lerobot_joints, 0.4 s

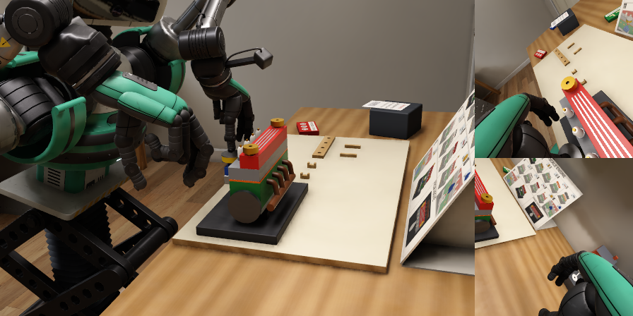R joints 147 93 -100 107 106 -84 -12, 458 -399 1031, 1 0 -100, 87 50 1, 43, tips 15 18 124, 24 76 126, 6 76 125, -10 40 66, -21 39 60. L joints 149 1 -112 98 128 -104 170, 397 -6 949, 0 -3 -100, 1 -100 3, 50, tips 16 -14 126, 24 -79 125, 6 -79 125, -10 -40 66, -22 -39 59. Torso joints 143. Base. Camera 759 -907 1256, -35 87 -34, 93 36 -6
{"right_j1.pos": 146.7, "right_j2.pos": 93.2, "right_j3.pos": -99.8, "right_j4.pos": 107.0, "right_j5.pos": 106.2, "right_j6.pos": -84.2, "right_j7.pos": -11.7, "right_grip.pos": 44, "right_thumb_x.pos": 15.0, "right_thumb_y.pos": 18.1, "right_thumb_z.pos": 124.3, "right_index_x.pos": 24.2, "right_index_y.pos": 76.0, "right_index_z.pos": 125.7, "right_middle_x.pos": 5.9, "right_middle_y.pos": 75.6, "right_middle_z.pos": 124.9, "right_ring_x.pos": -9.8, "right_ring_y.pos": 40.0, "right_ring_z.pos": 65.9, "right_little_x.pos": -21.5, "right_little_y.pos": 38.7, "right_little_z.pos": 60.0, "left_j1.pos": 148.8, "left_j2.pos": 1.1, "left_j3.pos": -112.2, "left_j4.pos": 97.6, "left_j5.pos": 127.8, "left_j6.pos": -104.4, "left_j7.pos": 169.8, "left_grip.pos": 52, "left_thumb_x.pos": 15.5, "left_thumb_y.pos": -14.0, "left_thumb_z.pos": 125.6, "left_index_x.pos": 23.8, "left_index_y.pos": -78.8, "left_index_z.pos": 125.3, "left_middle_x.pos": 6.2, "left_middle_y.pos": -79.1, "left_middle_z.pos": 125.0, "left_ring_x.pos": -9.7, "left_ring_y.pos": -40.0, "left_ring_z.pos": 65.7, "left_little_x.pos": -21.7, "left_little_y.pos": -38.6, "left_little_z.pos": 59.0, "t1.pos": 143.2, "forward.pos": 0.0, "left.pos": 0.0, "turn_left.pos": 0.0}

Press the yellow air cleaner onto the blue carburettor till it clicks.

{"right_j1.pos": 146.6, "right_j2.pos": 93.2, "right_j3.pos": -99.9, "right_j4.pos": 106.9, "right_j5.pos": 106.2, "right_j6.pos": -84.1, "right_j7.pos": -11.8, "right_grip.pos": 45, "right_thumb_x.pos": 14.9, "right_thumb_y.pos": 18.0, "right_thumb_z.pos": 124.6, "right_index_x.pos": 24.0, "right_index_y.pos": 76.3, "right_index_z.pos": 125.1, "right_middle_x.pos": 5.9, "right_middle_y.pos": 75.7, "right_middle_z.pos": 124.5, "right_ring_x.pos": -9.9, "right_ring_y.pos": 40.0, "right_ring_z.pos": 65.3, "right_little_x.pos": -21.3, "right_little_y.pos": 38.6, "right_little_z.pos": 60.1, "left_j1.pos": 151.3, "left_j2.pos": 1.1, "left_j3.pos": -109.9, "left_j4.pos": 93.6, "left_j5.pos": 129.5, "left_j6.pos": -110.8, "left_j7.pos": 167.1, "left_grip.pos": 53, "left_thumb_x.pos": 14.7, "left_thumb_y.pos": -14.1, "left_thumb_z.pos": 124.8, "left_index_x.pos": 23.7, "left_index_y.pos": -79.3, "left_index_z.pos": 125.1, "left_middle_x.pos": 6.1, "left_middle_y.pos": -79.2, "left_middle_z.pos": 124.9, "left_ring_x.pos": -9.7, "left_ring_y.pos": -39.9, "left_ring_z.pos": 65.7, "left_little_x.pos": -21.4, "left_little_y.pos": -38.7, "left_little_z.pos": 58.7, "t1.pos": 143.8, "forward.pos": 0.0, "left.pos": 0.0, "turn_left.pos": 0.0}
